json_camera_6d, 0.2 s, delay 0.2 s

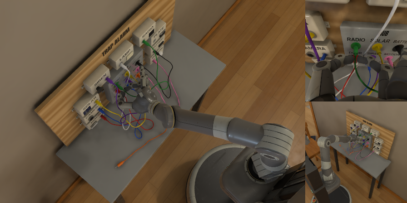R -126 -49 1401, -72 -39 57, 63 -71 31, 6, tips 0 -18 158, 30 124 157, 0 12 160, -30 125 157. Base. Camera 1490, 3 -38 -92
{"arm": {"position": [-0.126, -0.049, 1.401], "rotation": [-0.277, -0.584, -0.763, 0.631, -0.709, 0.314], "gripper": 0.006, "thumb": [0.000, -0.018, 0.158], "index": [0.030, 0.124, 0.157], "middle": [0.000, 0.012, 0.160], "ring": [-0.030, 0.125, 0.157]}, "base": [0.000, 0.000, 0.000]}

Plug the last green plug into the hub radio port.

{"arm": {"position": [-0.131, -0.052, 1.403], "rotation": [-0.277, -0.584, -0.763, 0.632, -0.709, 0.314], "gripper": 0.000, "thumb": [0.000, -0.010, 0.158], "index": [0.030, 0.124, 0.157], "middle": [0.000, 0.005, 0.160], "ring": [-0.030, 0.125, 0.157]}, "base": [0.000, 0.000, 0.000]}
